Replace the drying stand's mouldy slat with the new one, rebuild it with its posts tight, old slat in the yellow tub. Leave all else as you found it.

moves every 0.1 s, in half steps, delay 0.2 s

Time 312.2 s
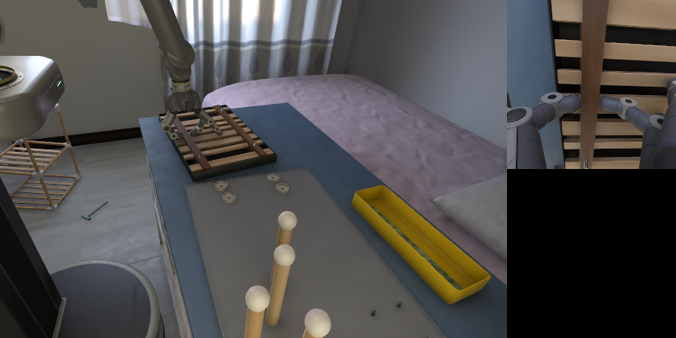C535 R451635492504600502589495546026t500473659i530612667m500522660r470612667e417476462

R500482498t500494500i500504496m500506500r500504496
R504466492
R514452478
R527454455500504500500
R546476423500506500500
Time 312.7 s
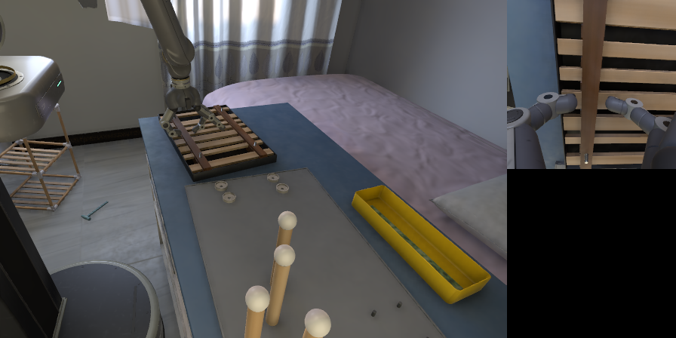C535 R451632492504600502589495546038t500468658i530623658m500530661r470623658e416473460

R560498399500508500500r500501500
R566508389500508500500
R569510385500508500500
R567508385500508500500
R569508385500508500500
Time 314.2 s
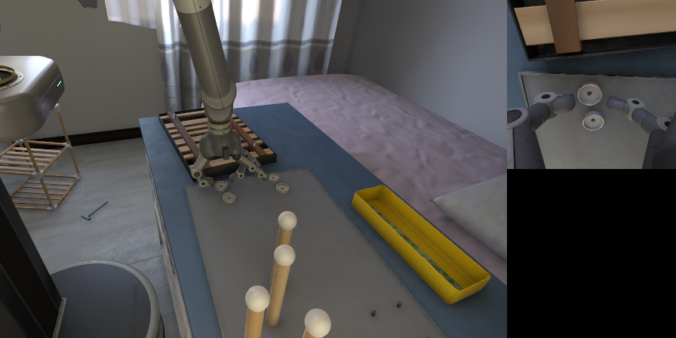C535 R487638431504600501594495533043t500465658i530624657m500532661r470625657e450476422

hold
R500510502500502500500t500507500m500494500
R500520504
R500516502m500494500
Rt500503500m500494499
Rm500494500
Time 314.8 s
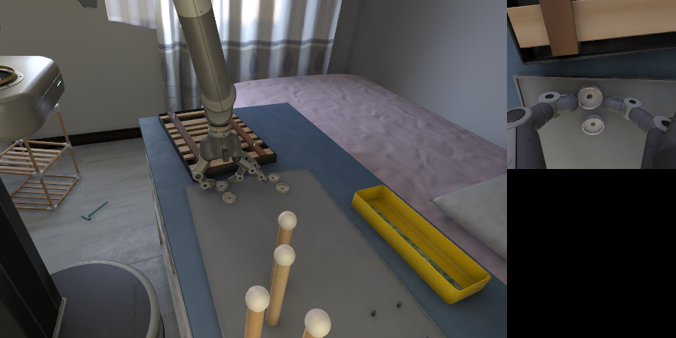C535 R487640432505600501595495532032t500471657i530624657m500527661r470625657e451478423

Rt500501501m500500499
Rt500502501
Rt500502501
Rt500503501m500501500
Rt500503501
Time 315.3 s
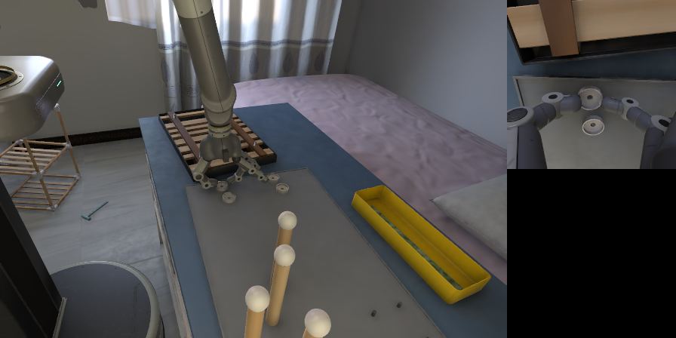C535 R487640431505600501595495532026t500475657i530624657m500524660r470625657e451478423

R500500500t500503501
R500498500
R500494500t500502501
R498492500t500502500
R498494500t500503500
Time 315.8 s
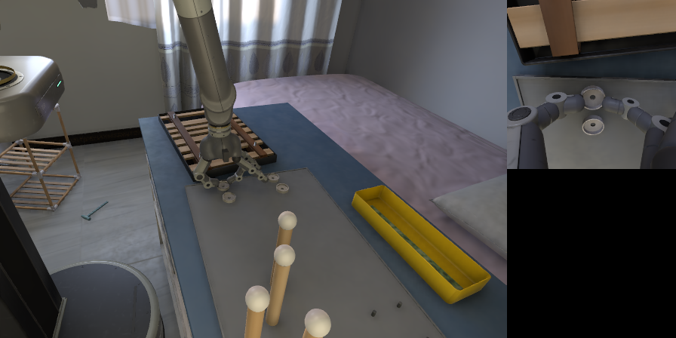C535 R487640432505600501595495532023t500479657i530624657m500525660r470625657e451478423

Rt500503500
hold
Rt500502500
Rt500502500
Rt500495500m500499500
Rt500483501m500507500
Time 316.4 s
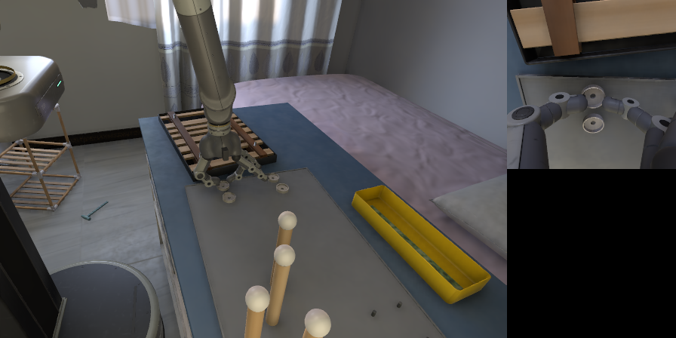C535 R487639432505600501595495532019t500483658i530624657m500525660r470625657e450477423

Rt500483501
hold
hold
Rt500498499
hold
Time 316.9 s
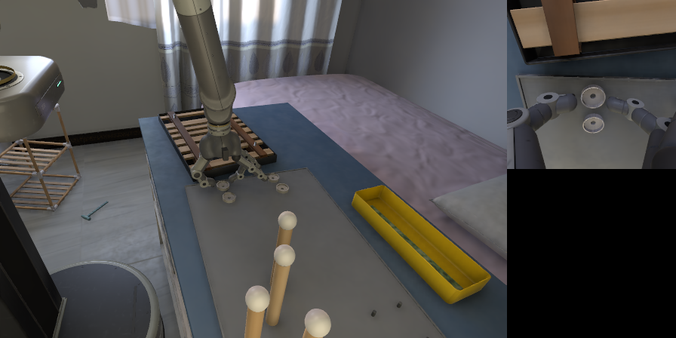C535 R487639432505600501595495532040t500468659i530624657m500531660r470625657e450477423

hold
hold
R500496500
R500490500
hold
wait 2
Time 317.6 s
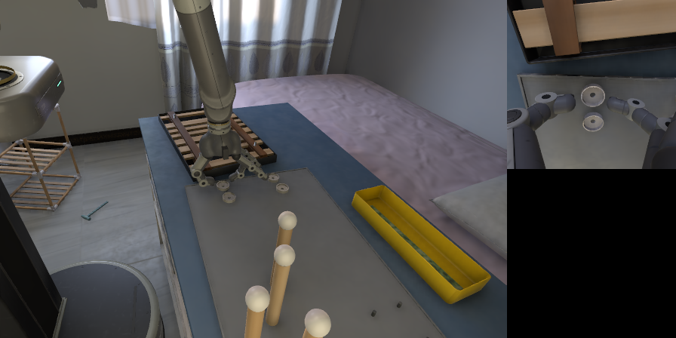C535 R487638432505600501595495532042t500466658i530624657m500532660r470625657e450476422

R500492500
R500488498
R500498498
R500510498
R502510500
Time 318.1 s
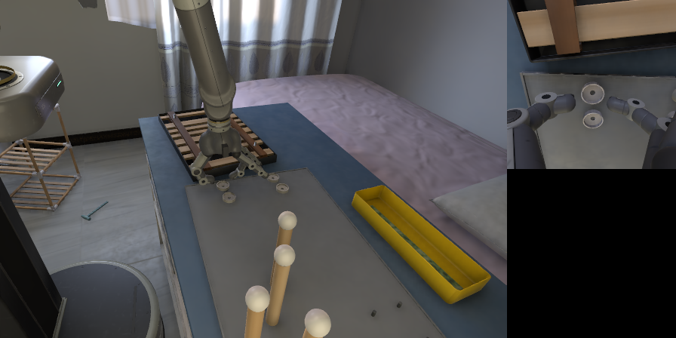C535 R487636431505600501595495532042t500466658i530624657m500532660r470625657e449475422

hold
hold
hold
R504500502
R508500502502500500500
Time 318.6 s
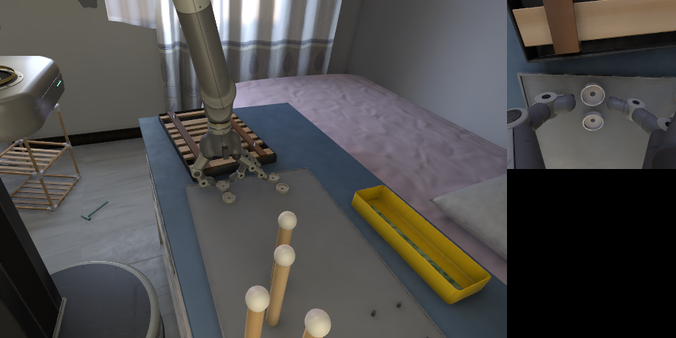C535 R487638431505600501595495532042t500466658i530624657m500532660r470625657e450476422

R506500502
hold
hold
R500510500t500506500m500496500
R500520498m500495500
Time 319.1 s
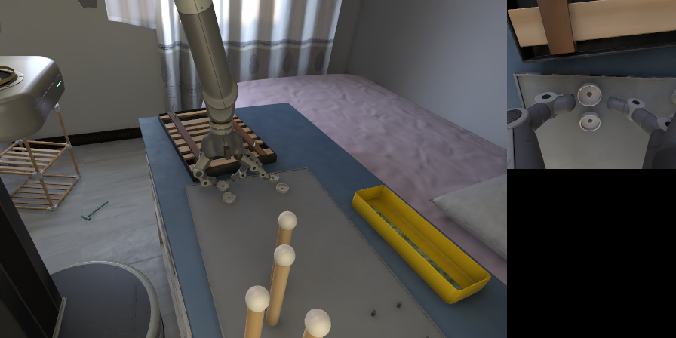C535 R488638432505600502595495532042t500466658i530624657m500532660r470625657e450477421

R500516498
R500504500500498500500t500503500m500495500
Rt500503500m500495500
Rm500495500
Rt500499500m500499500
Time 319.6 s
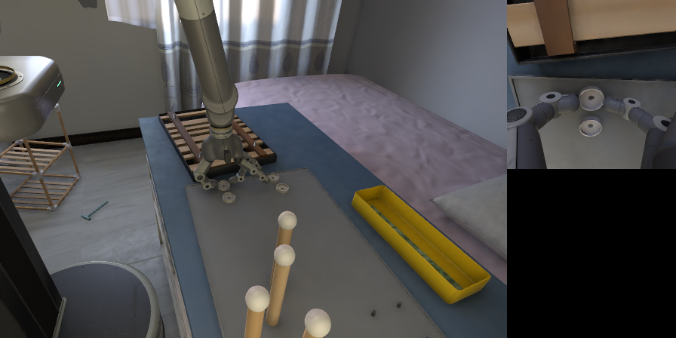C535 R488640432505600502594495533031t500472658i530624657m500526660r470625657e452479422

Rt500500499i500496504m500497498r500497503
Ri500495505r500494505
Rt500502499i500493506m500497499r500494505
Rr500495504
Rr500495504
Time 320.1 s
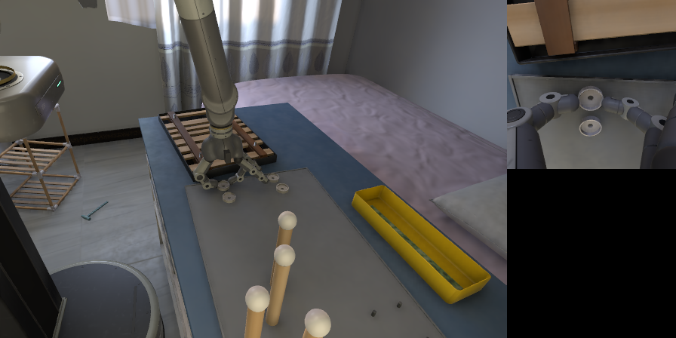C535 R488640432505600502594495533030t500471658i530621660m500524660r470621661e452479422

R500498500i500496503r500495504
R500496500i500496503r500496503
R500492500
R500490500
Ri500498501r500499501
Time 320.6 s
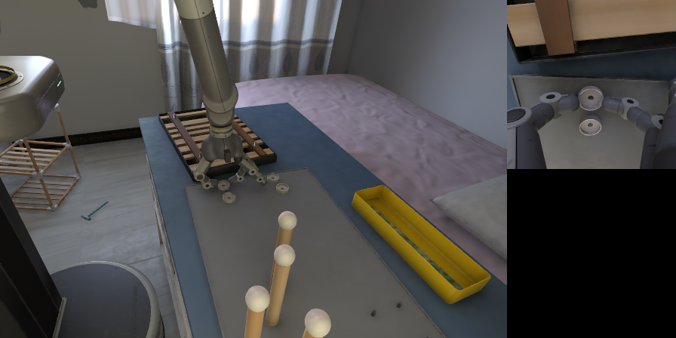C535 R488640432505600502594495533030t500471658i530614665m500525660r470614666e451478422

hold
hold
R500490500i500499501r500501499
R500478500r500502498
R496462506
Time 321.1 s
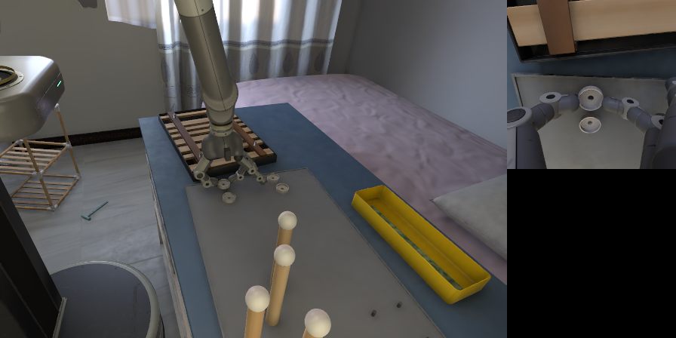C535 R488639432505600502594495533030t500471658i530611667m500525660r470613667e451477421

R490450516r500499501
R479452536r500496502
R469464555498498500500i500500499r500497502
R456478575498496500500
R448486589500496500500
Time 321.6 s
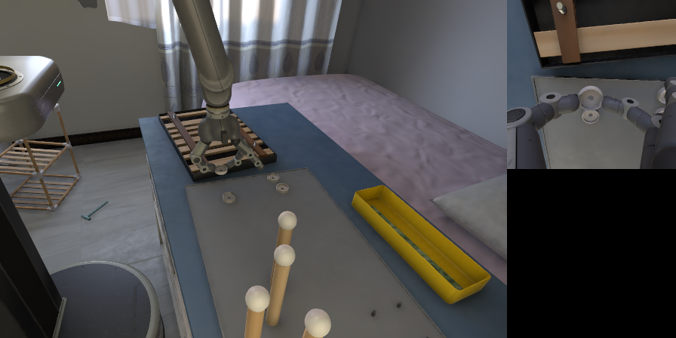C535 R485628437505600502594495533030t500471658i530610668m500525660r470611667e444469423

R442492597500496500500
R444492599500496500500
R444492601500494502500
R442492599500494502500
R440492599500496500500
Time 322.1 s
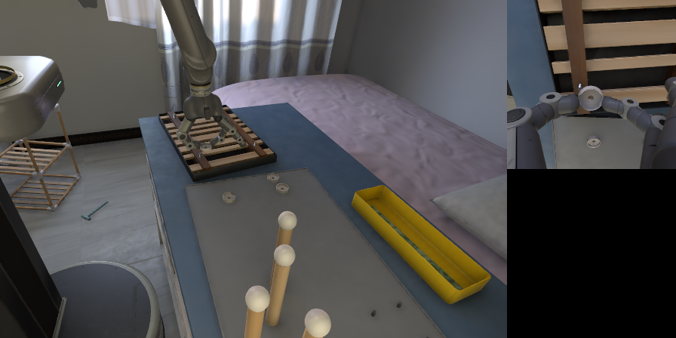C535 R470624463505600502593495537030t500471658i530610667m500525660r470612667e431466439

R442492601502496500500
R442492599502494500500
R442492597
R442492599500496500500
R442492599500494500500
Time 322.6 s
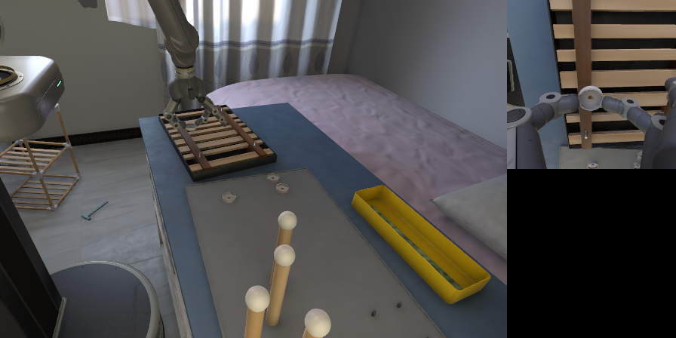C535 R454622490505600502591495541030t500471658i530611667m500525660r470612667e416467454

R444492597
R446492593500496500500
R452498581
R463508565502496500500
R475524543
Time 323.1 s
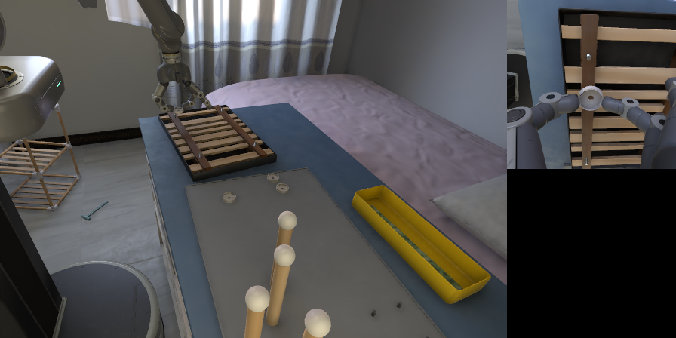C535 R438620517505600502589495545030t500471658i530611667m500525660r470612667e401472466

R485536526
R492534512
R498524504
R500512500
hold
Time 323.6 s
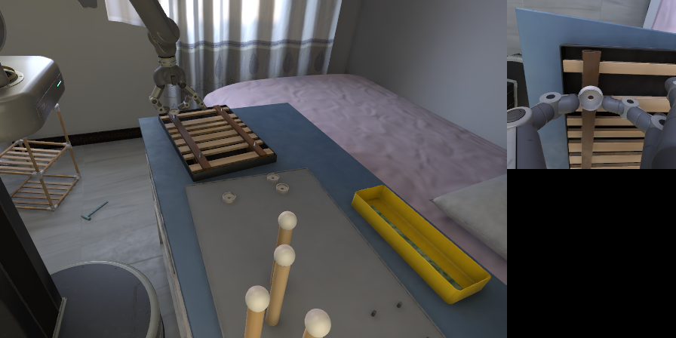C535 R433627526504600502589495546030t500471658i530611667m500525660r470612667e398480473

hold
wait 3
R500502498
R500506498
R500508500
R500508500
